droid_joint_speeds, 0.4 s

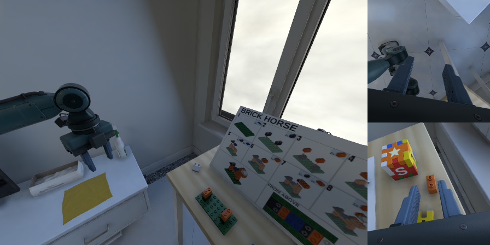R joints 69 77 -82 80 -52 34 -52, 575 -452 51, 71 39 -59, 48 -88 -1, 30. L joints 103 64 -88 115 101 -100 -64, 397 282 153, 0 0 -100, 90 -43 0, 46. Torso joints 234. Base. Camera 120 4 449, 88 4 -48, 4 -100 0

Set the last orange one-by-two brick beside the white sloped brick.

[-0.04, -0.07, 0.00, -0.08, 0.02, -0.03, -0.03, 0.73, 0.00, 0.00, 0.00, -0.01, 0.00, 0.00, 0.00, 0.58, 0.000, 0.000, 0.000, 0.000]
